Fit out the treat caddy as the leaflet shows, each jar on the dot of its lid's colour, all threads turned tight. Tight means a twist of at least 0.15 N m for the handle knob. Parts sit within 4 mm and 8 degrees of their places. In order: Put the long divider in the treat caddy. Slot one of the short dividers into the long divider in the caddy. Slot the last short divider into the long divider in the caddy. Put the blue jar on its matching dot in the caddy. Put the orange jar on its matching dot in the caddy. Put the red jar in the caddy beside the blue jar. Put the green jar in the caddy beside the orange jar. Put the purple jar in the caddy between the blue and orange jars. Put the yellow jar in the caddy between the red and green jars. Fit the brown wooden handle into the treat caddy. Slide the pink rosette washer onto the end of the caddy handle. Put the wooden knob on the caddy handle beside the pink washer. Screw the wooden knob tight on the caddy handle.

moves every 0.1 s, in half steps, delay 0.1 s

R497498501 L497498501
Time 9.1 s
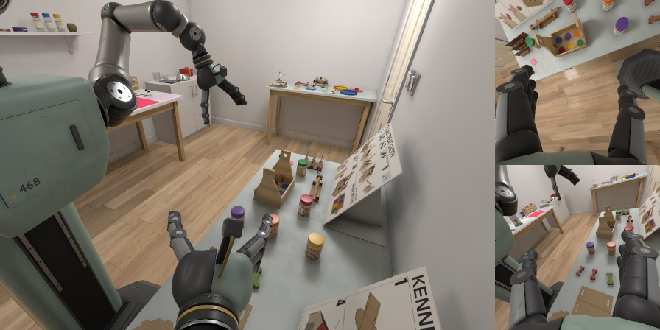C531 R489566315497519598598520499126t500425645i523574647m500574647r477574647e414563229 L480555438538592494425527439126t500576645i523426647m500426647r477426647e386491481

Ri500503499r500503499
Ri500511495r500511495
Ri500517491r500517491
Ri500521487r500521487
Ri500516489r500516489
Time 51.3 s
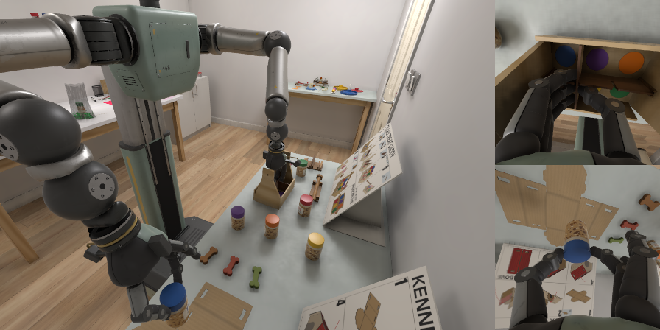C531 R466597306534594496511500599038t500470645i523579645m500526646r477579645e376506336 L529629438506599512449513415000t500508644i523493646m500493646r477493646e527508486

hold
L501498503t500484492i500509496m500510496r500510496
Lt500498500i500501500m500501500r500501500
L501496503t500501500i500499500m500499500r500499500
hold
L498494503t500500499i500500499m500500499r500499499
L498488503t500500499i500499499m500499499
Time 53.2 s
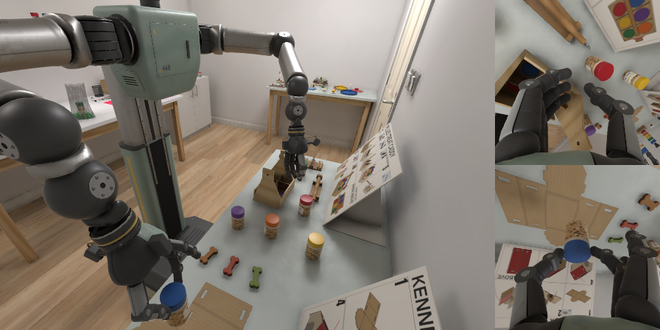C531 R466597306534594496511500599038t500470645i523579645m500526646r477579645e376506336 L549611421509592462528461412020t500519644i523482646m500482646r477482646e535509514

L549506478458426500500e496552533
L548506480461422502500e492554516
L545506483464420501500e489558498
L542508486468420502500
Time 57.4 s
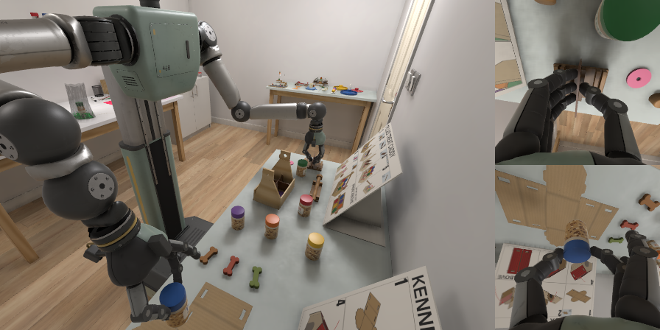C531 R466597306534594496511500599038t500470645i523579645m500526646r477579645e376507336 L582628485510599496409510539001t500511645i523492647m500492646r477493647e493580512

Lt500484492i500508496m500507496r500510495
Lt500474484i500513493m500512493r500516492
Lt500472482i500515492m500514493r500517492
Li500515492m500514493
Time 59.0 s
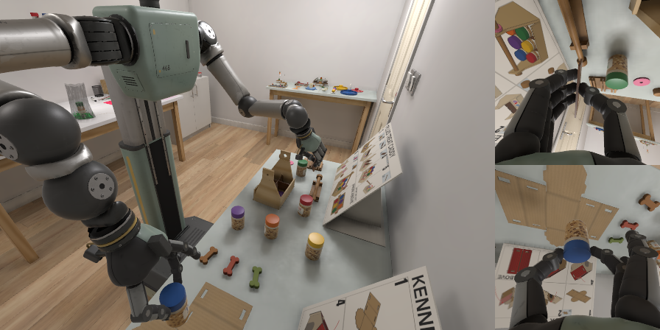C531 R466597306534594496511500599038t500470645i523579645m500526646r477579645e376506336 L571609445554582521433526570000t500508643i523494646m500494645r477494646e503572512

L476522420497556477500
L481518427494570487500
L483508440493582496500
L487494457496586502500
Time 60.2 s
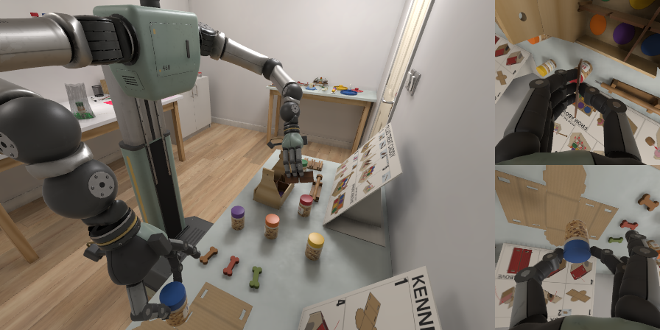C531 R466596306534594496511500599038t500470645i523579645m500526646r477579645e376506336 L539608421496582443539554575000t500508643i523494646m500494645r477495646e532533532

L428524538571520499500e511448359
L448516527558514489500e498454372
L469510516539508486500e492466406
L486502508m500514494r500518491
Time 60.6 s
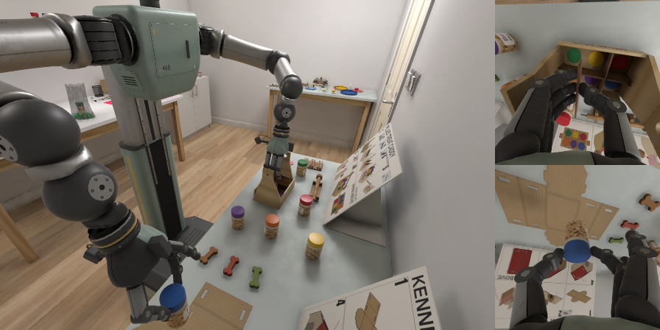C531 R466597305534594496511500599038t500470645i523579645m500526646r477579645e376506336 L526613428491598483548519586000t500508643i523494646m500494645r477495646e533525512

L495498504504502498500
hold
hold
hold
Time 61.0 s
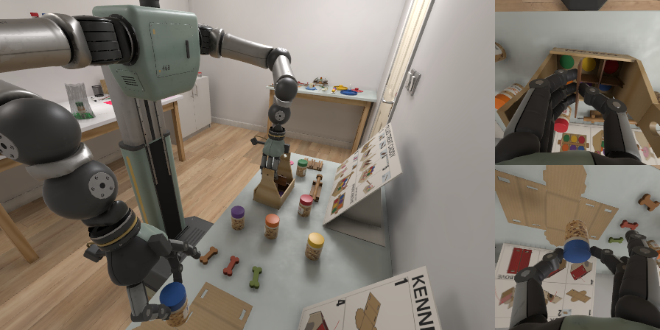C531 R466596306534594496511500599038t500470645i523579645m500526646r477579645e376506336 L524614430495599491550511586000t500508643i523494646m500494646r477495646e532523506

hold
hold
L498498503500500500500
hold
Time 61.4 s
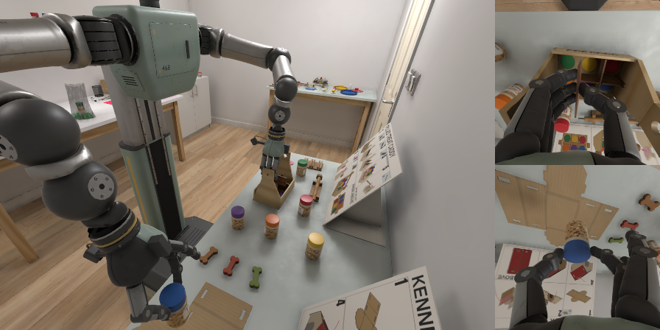C531 R466597306534594496511500599038t500470645i523579645m500526646r477579645e376506336 L524614429495599491550511586000t500508643i523494646m500494646r477495646e532523506

hold
L499500502
L497502498497502501500
L496504495496502502500
L496506495496502502500
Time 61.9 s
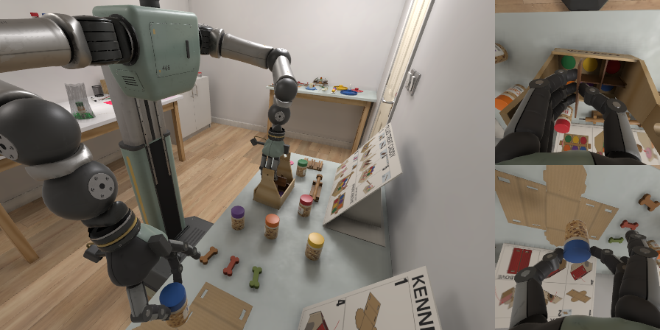C531 R466597306534594496511500599038t500470645i523579645m500526646r477579645e376506336 L523615428494599490551512585000t500508643i523494646m500494646r477495646e532524506

L495506497495502501500
L496506500
L497504501
L497504501
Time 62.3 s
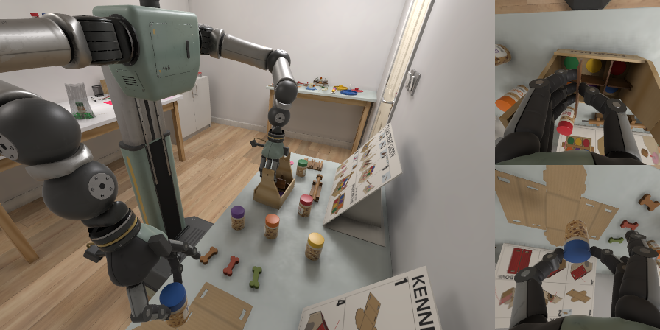C531 R466597306534594496511500599038t500470645i523579645m500526646r477579645e376506336 L523616427493599488551514585000t500508643i523494646m500494646r477495646e532525507

L499508502
L499510502
L498510503
L500508504
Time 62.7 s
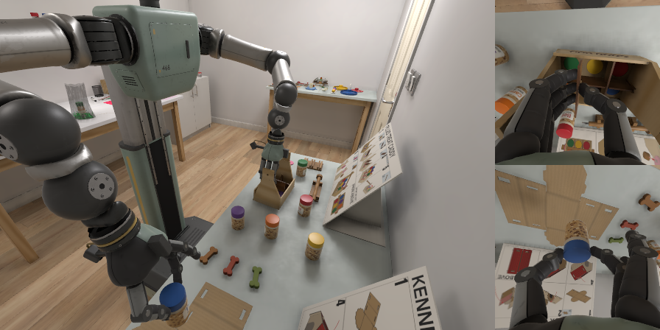C531 R466597306534594496511500599038t500470645i523579645m500526646r477579645e376506336 L523618427493599487551514585000t500508643i523494646m500494646r477495646e532526506

L500510504
L498510503
L498510503
L498510503
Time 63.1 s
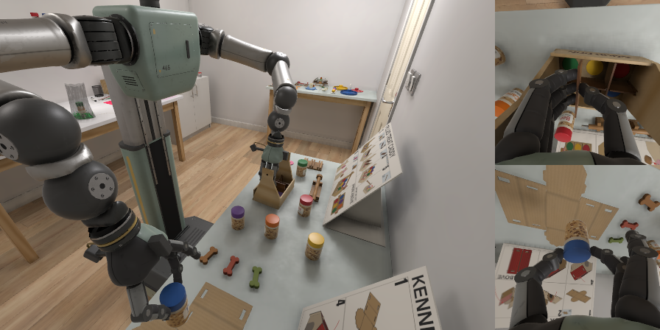C531 R466597306534594496511500599038t500470645i523579645m500526646r477579645e376506336 L523621427493599487551514585000t500508643i523494646m500494646r477495646e531527506

L498510503
Rt500506499 L499510502
L499510502
L499508502
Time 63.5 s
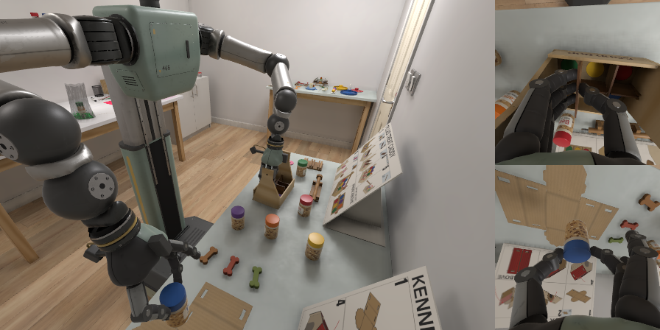C531 R466597306534594496511500599038t500470645i523579645m500526646r477579645e376506336 L523623427493599488551514585000t500508643i523494646m500494646r477495646e531529506

L501508503
L500510504
Ri500500499m500490497r500500499 L498510503
Ri500501499r500501499 L499510502
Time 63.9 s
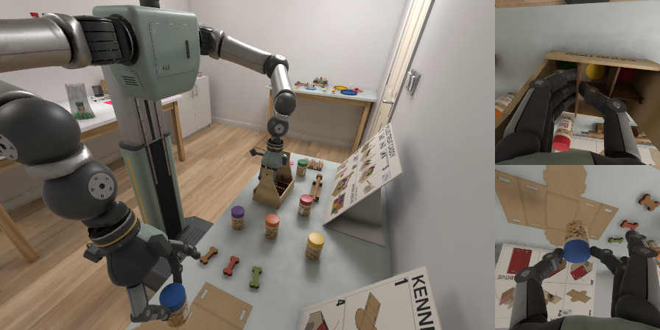C531 R466597306534594496511500599038t500470645i523579645m500526646r477579645e376506336 L523626427493599488551514585000t500508643i523494646m500494646r477495646e530530506

Rt500506499 L499510502
Ri500502499r500502499 L498510503
L500506504
Lt500474484i500516492
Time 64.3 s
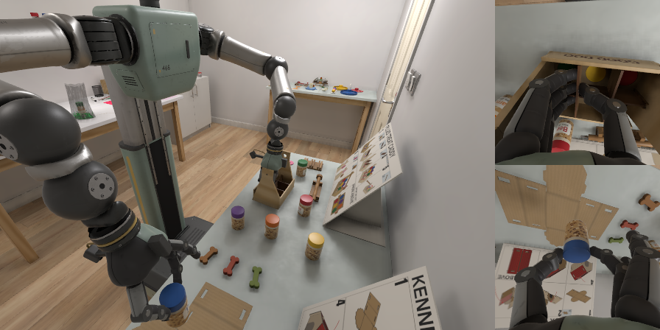C531 R466597306534594496511500599038t500470645i523580644m500526646r477580644e376506336 L523628427493599487551514585000t500508643i523494646m500494646r477495646e530531505

L499500502
L499500502
hold
R507496511500496500500 Lt500485492i500509496m500508496r500510495
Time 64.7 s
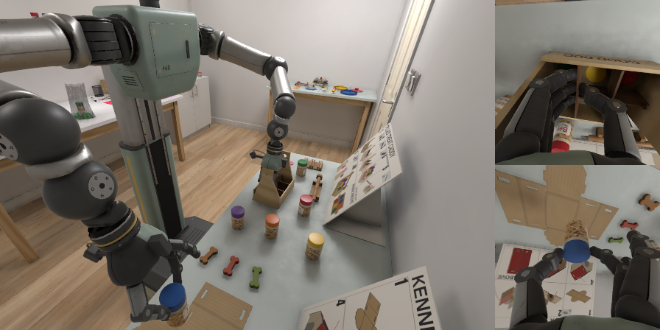C531 R466597306534594496511500599038t500470645i523580644m500526646r477580644e376506336 L523628427493599487551514585000t500508643i523494646m500494646r477495646e530531505

R522494532502488501500 L499498502500502500500t500499500i500501500m500501500r500501500
R543492557502480504500 Lt500501500i500499500m500499500r500499500
R558490578504472505500 L501498503
R568488591504468505500 L500496504t500500499i500499499m500499499r500499499
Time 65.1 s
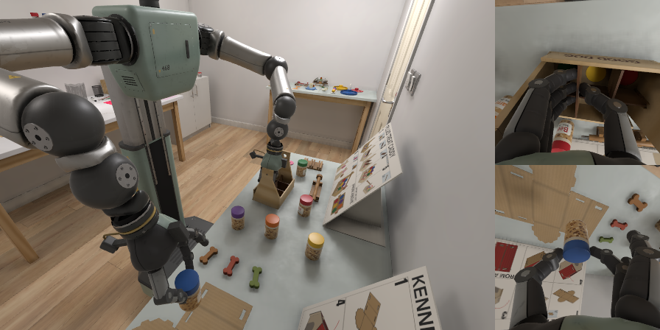C531 R473596314532595501500499600038t500470645i523580644m500526646r477580644e380506335 L523628427493599488552514584000t500511644i523492647m500493646r477493647e530531505

R571488595505468503500 L500492504m500499500r500499500
R569488594505466503500e580490495 L499480502t500504500i500496500m500496500r500496500
R566486595503466502500e583484502 L497456501t500507500i500494500m500493500r500492500
R566486595503468502500t500507498i500499501r500499501e585490503 L498438503t500507501r500493500
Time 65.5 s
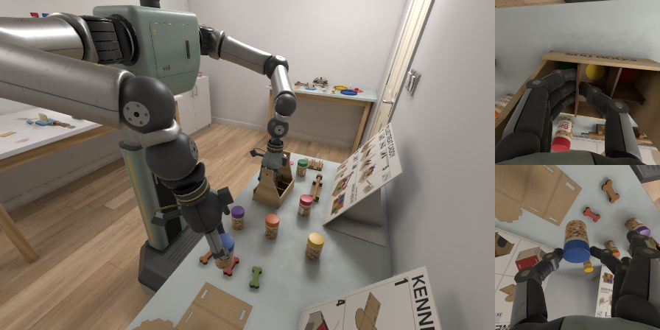C531 R489594335528595512475495597038t500470645i523580644m500526646r477580644e395505333 L523625427493599488552514584004t500512644i523490646m500490646r477491647e530530506

R568488596503468502500 L501434505t500504501i500496501m500496501
R568488596502468501500 L504434512498506499500t500501501e512462515
R569486598500468500500 L513424524495516497500e518432528
R566486599501470498500t500508499i500499500m500488497r500499500 L522418541494526494500e519424549
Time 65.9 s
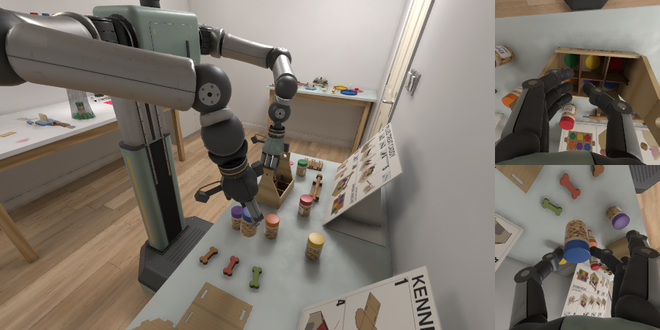C531 R504592356522595520452493587038t500470645i523579645m500526646r477579645e413503335 L524611429493599487555515582015t500517645i523485647m500485647r477485647e533523508

R564486598501472498500t500509498m500487496 L529414553492532490500e515436568
R563488597501472498500i500499500r500499500 L535422566490536489500
R563488597500472496500t500508498 L540436576488536488500
R561490600500472496500m500488497 L545458584489536487500
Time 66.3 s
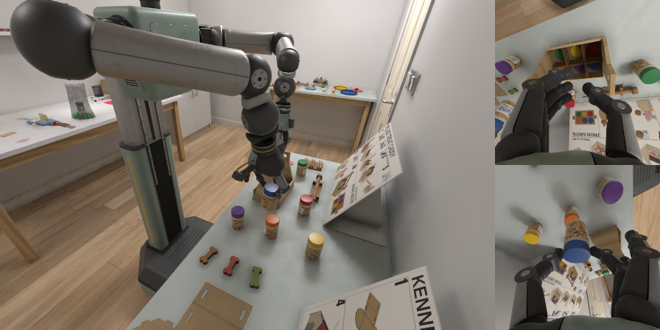C531 R518589377518595525434493574038t500470645i523578645m500526646r477578645e433502341 L531593441497598481575515565014t500517645i523485647m500485647r477485647e536508524

R559492602500474496500e584492551 L550482594492536486500
R554494603500474496500m500489497 L552502600492534486500
R548498602499474495500 L552512600491532485500
R540506604500474496500 L551520601494532482500
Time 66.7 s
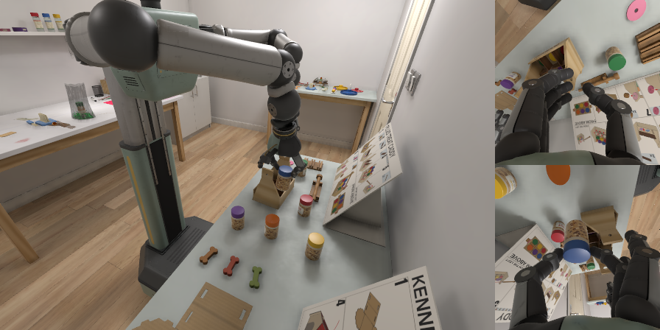C531 R531588400515595529420495559038t500470645i523578645m500526646r477578645e450501352 L543590461502596474590509542014t500517645i523485647m500485647r477485647e533506549

R529512602500476496500 L548526597495530481500
R522520602500474496500 L543524587496526484500
R517530606500474496500 L533518569497520486500
R510530595500476496500 L519512542499512490500
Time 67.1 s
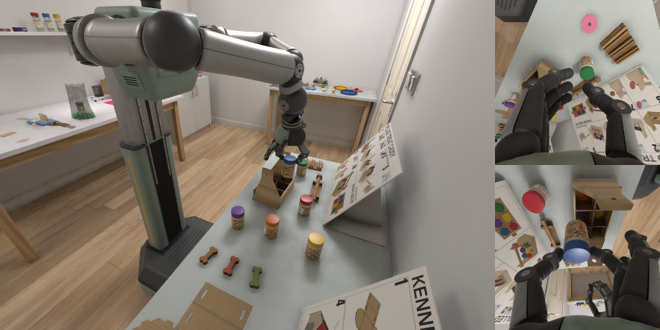C531 R538592423512594532409497542038t500470645i523578645m500526646r477578645e464503365 L554595482509595469598498522014t500517645i523485647m500485647r477485647e524508570

R505522569500482496500 L506504518
R502514539500490496500
hold
R496498500
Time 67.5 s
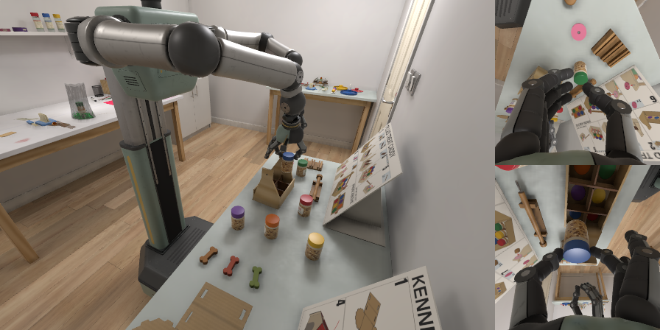C531 R540597437510594533405500531038t500470645i523578645m500526646r477578645e471507375 L556597486510594468598496518014t500517645i523485647m500485647r477485647e521509575

hold
hold
R497498501
L498498499
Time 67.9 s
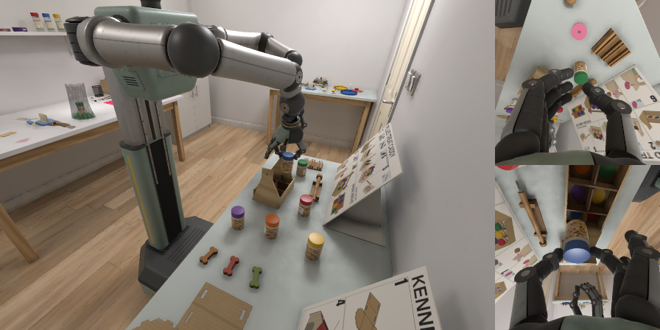C531 R540597437511594533405500532038t500470645i523578645m500526646r477578645e471507375 L555597485510594468598495519014t500517645i523485647m500485647r477485647e521509575

hold
hold
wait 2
R494498499 L497498498
L496498495
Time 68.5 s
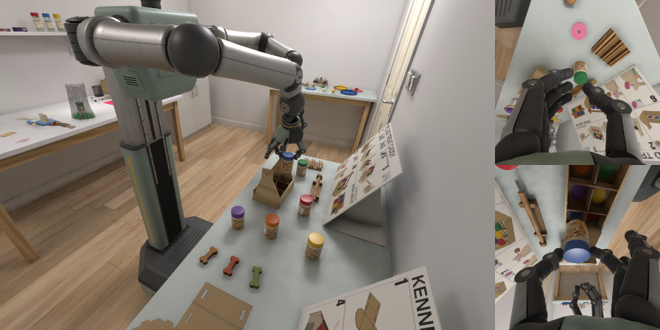C531 R539597437511594533405500532038t500470645i523578645m500526646r477578645e471507374 L556597485510594468598495519014t500517645i523485647m500485647r477485647e521509575

R495496497
hold
hold
R503510511497500501500
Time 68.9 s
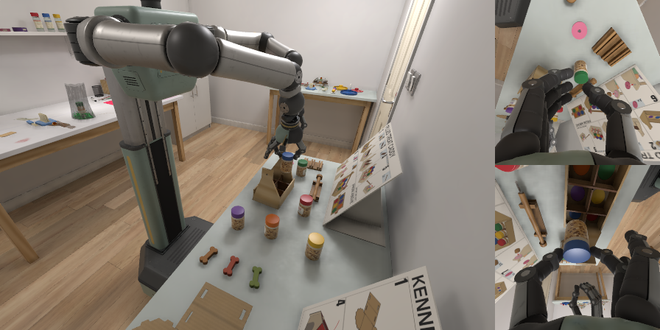C531 R539597436511594533405500532038t500470645i523578645m500526646r477578645e471507374 L555597485510594468598495519014t500517645i523485647m500485647r477485647e521509574

R508524521496502500500
R507538519
R504546509e510520522
R499550502e512526519
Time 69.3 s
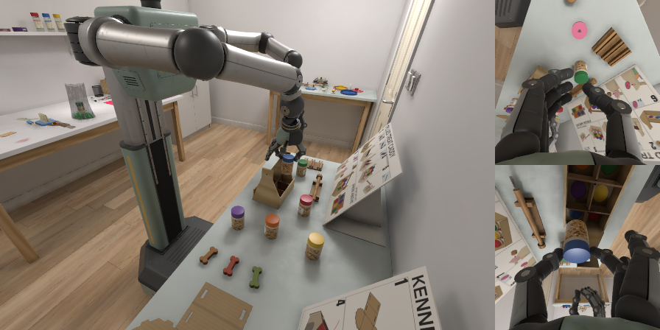C531 R541603440511595531405500533038t500470645i523578645m500526646r477578645e474510379 L555597485510594468598496519014t500517645i523485647m500485647r477485647e521509574

R496554500
R496556500
R497550501
R497538501
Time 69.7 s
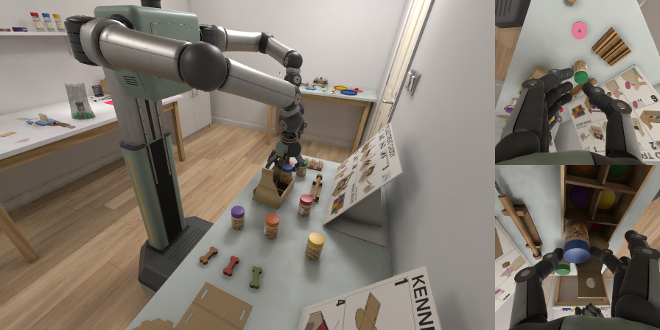C531 R541614440511594531405500533038t500470645i523578645m500526646r477578645e474516381 L555597485510594468598495519014t500517645i523485647m500485647r477485647e521509574

R498524499
hold
hold
R495500497
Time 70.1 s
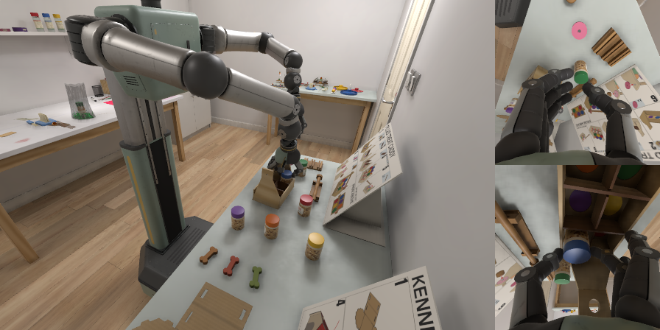C531 R541620440511594531405500533038t500470645i523578645m500526646r477578645e474519383 L555597485510594468598495519014t500517645i523485647m500485647r477485647e521509574

R497500498 Lt500508503i500487503m500492502r500488503
Lt500527506i500464505m500473505r500461505
Lt500544504i500437496m500454503r500434495
Lt500550497i500433484m500451497r500430481
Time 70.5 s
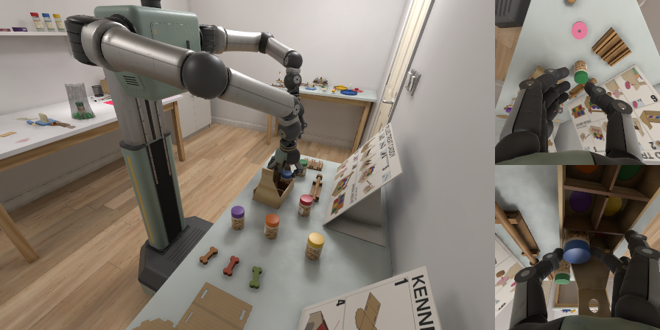C531 R541620440511594531405500533038t500470645i523578645m500526646r477578645e474519383 L555597485510594468598495519031t500525648i523472651m500476650r477471651e521509574

Li500452482m500465494r500451479
Lt500522494i500476487
Li500487491m500493498r500488491
Li500492493
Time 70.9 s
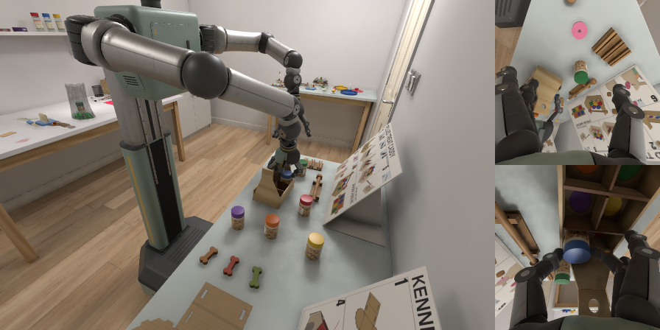C531 R541620440511594531405500533038t500470645i523578645m500526646r477578645e474519383 L555597485510594468598495519125t500571647i523406636m500428647r477403633e521509574

Lt500503499
Rt500506499m500491498 Lt500499499m500502500r500499499
Rt500502500m500497500 Lt500495500m500506500
R497500498500502500500t500499500m500501500 Lt500492500m500509500
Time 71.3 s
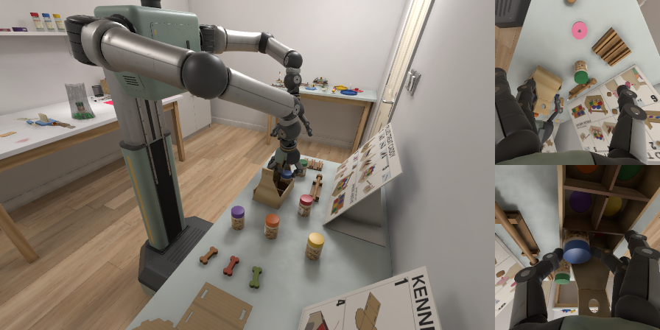C531 R541620440511594531405500533038t500470645i523578645m500526646r477578645e474519383 L555597485510594468598495519126t500573645i523398629m500427647r477397629e521509574

Lt500490500m500510500
R496498500500500500500t500499500 Lt500490500m500510500
R497494501t500499500m500501500 Lt500491500m500510500
R498490499t500497500m500503500 Lt500493500m500510500
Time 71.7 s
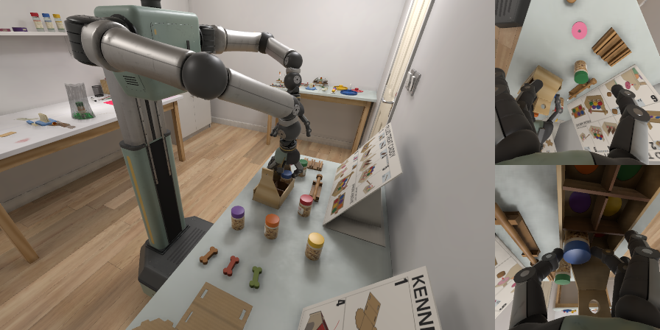C531 R541620440511594531406500533041t500469645i523578645m500528646r477578645e474520383 L555597485510594468598496519107t500564645i523398629m500438647r477397629e521509574

R498486499t500494500i500508496m500506500r500508496 Lt500494500m500511500
R497478498t500496500i500516491r500516491 L496496495t500494500m500511500
R495452497i500517490r500517490 L493492473t500493500m500511500
R491426492i500515490r500515490 L490486444502500501500t500493500m500504500
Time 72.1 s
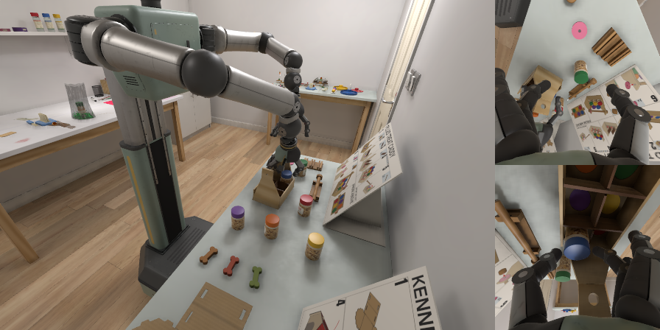C531 R541617440511595531406500533050t500465645i523585642m500532646r477585642e474518382 L555597485510594468598496519087t500556646i523398629m500451647r477397629e522509574

R478416463499500502500i500510492r500510492 L485480413502500504500t500492500m500504500
R458422430498502503500i500507495r500507495 L480476394502498504500t500491499
R449432410499504502500 L477478388502496504500t500500499m500505500e543488395
R444444404497504501500i500502498r500502498 L476480389501496503500t500490499i500503503m500522496r500504503
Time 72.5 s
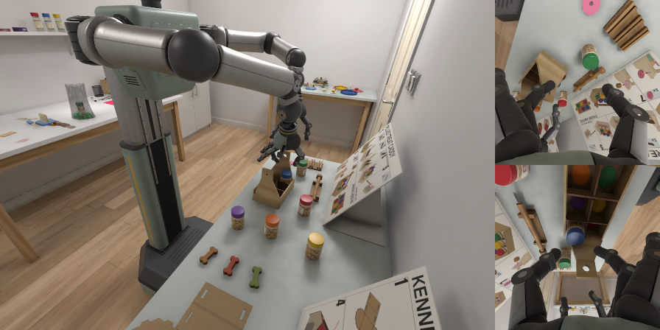C531 R537601432511595530406500534052t500464645i523600631m500534646r477600631e469508372 L553593468508595469598498519073t500548646i523398629m500457647r477397629e529508559

R443456406495504501500i500501499r500501499e442462434 L476486389501494503500t500501500i500499500m500501500r500500501
R443466409494504499500e438468441 L475494388501492503500t500498500
R440480402490502496500e431476441 L473500387499490502500t500497500i500499499m500492501
R437492396489502495500 L470506388499488502500t500498500m500495500
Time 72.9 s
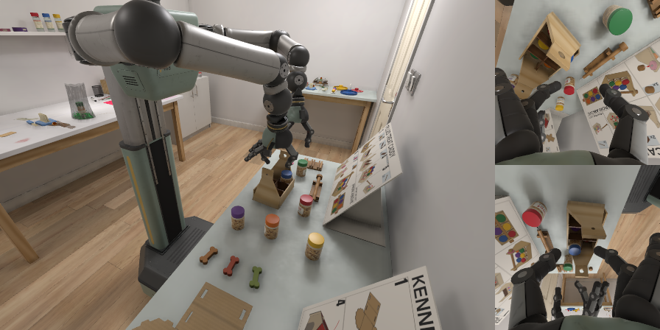C531 R525591411512596526407502537052t500464645i523602629m500534646r477602629e455500355 L548591443507595470597500523063t500545645i523398629m500464647r477398630e536507536

R436498393487502494500 L469512390499488502500t500498500
R437502396485502493500 L467518393497488501500i500498498
R436506398483502494500 L459526398497488498500
R437510400480502495500e427496467 L454532404498488496500e474520397
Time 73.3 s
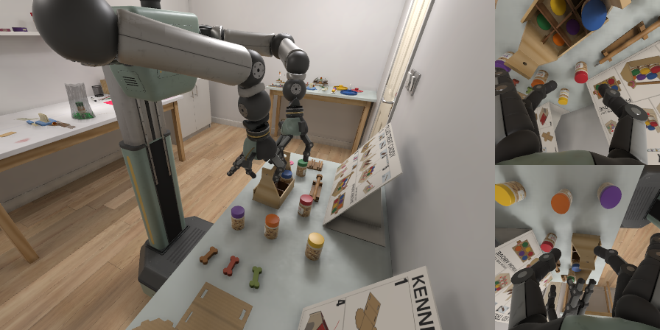C531 R511590387517597516408510538052t500464645i523603629m500534646r477603629e436497343 L541594418508595471595502532066t500543645i523399631m500459647r477398629e535510512

R438512399478502494500e428496472 L448540409498490496500e467520397
R439510400478502494500 L444544412498490496500e457532401
R438510401477504495500 L440546414498488496500e450538406
R438510401476504497500 L439544420496488495500e446534413
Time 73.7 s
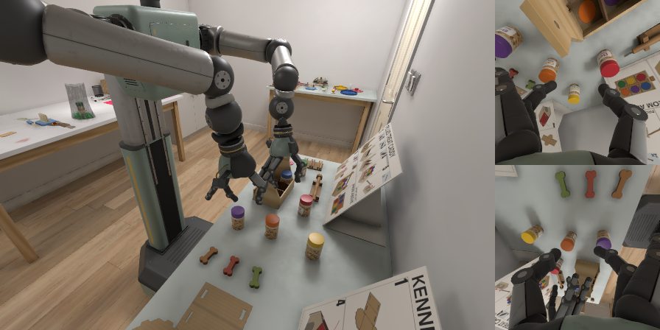C531 R496593361523597499410522537052t500464645i523603629m500534646r477603629e414497335 L529604394513595471591501541066t500543645i523399631m500459647r477398629e525518484

R437510400475504499500 L448536435496490495500
R441510405475504499500 L463524456497494498500
R453508424477502500500 L481510481498496499500
R467504447483502501500
